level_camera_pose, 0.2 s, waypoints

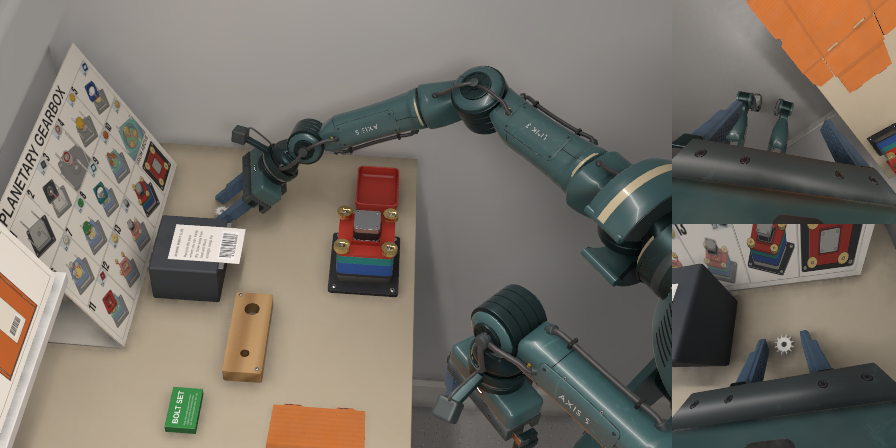R -170 1253 1243, -71 71 -6, -8 0 100, 45. L 196 1022 649, 0 100 0, -51 0 86, 110. Base. Camera 1268, 2 72 69, 100 -2 0
R457813561429571494492500600045 L549755412500600500449500586110 B500500500

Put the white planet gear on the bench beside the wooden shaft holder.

R457813561429571494492500600015
